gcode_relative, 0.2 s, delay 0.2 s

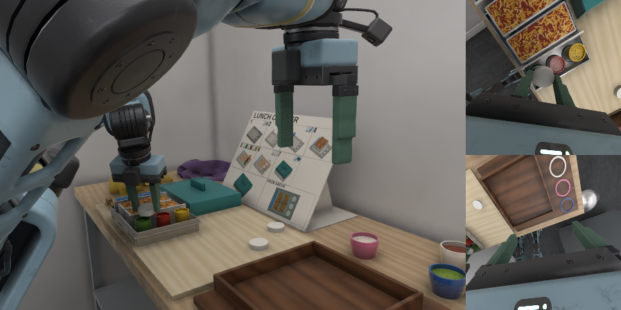R 481 -307 295, 0 0 -100, 0 -100 0, 110. L 348 158 95, 13 20 -97, 83 -56 0, 42. Base. Camera 214 -699 380, 38 90 -20, 92 -39 -3

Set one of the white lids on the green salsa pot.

T2 G91 G1 X0.0 Y0.0 Z0.0 A0.0 B0.0 C0.0 S38.6
